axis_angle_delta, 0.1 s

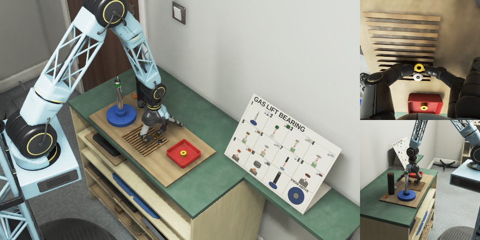R 559 101 827, -1 0 -100, 96 26 -1, 24, tips 0 -26 158, 30 124 157, 0 21 160, -30 125 157. Camera 26 -1191 2269, 33 64 -69, 89 -45 0

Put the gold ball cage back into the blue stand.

position: 0.0 0.0 -0.2; rotation: 0.22 -0.97 0.03 0.1; gripper: 1.7; thumb: 0.0 0.3 0.0; index: 0.0 0.0 0.0; middle: 0.0 -0.5 0.0; ring: 0.0 0.0 0.0
